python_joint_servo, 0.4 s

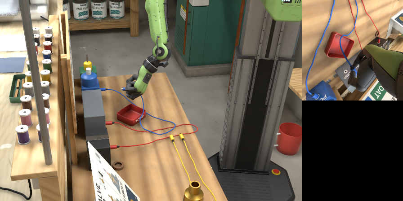R joints -60 80 101 -49 31, 212 -623 125, -24 -83 -50, 83 9 -56, 2, tips 17 35 106, 18 59 108, 6 45 63, -10 43 55. Torso joints 826. Base. Camera 1583 -437 949, -84 -5 -53, -7 100 2
arm.servo_j([-1.041, 1.394, 1.765, -0.861, 0.539])
arm.gripper.move(0.002)
arm.move_thumb(0.017, 0.035, 0.106)
arm.move_index(0.018, 0.059, 0.108)
arm.move_middle(0.006, 0.045, 0.063)
arm.move_ring(-0.010, 0.043, 0.055)
torso.move(0.826)
base.move(0.000, 0.000, 0.000)

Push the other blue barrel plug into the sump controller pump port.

arm.servo_j([-0.853, 1.216, 1.490, -0.466, 0.320])
arm.gripper.move(0.000)
arm.move_thumb(0.020, 0.052, 0.097)
arm.move_index(0.022, 0.042, 0.097)
arm.move_middle(0.006, 0.045, 0.062)
arm.move_ring(-0.010, 0.042, 0.056)
